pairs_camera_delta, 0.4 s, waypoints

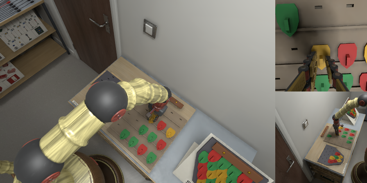R 93 164 1033, -10 54 83, 76 59 -29, 20. Base. Camera 1042, 2 -46 -89

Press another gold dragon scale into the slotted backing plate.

position x=+0 y=+1 z=+2 rotation rx=+0.0 ry=+0.1 rz=-0.1 grip=-20 | base forward=+0 left=+0 turn_left=+0.0
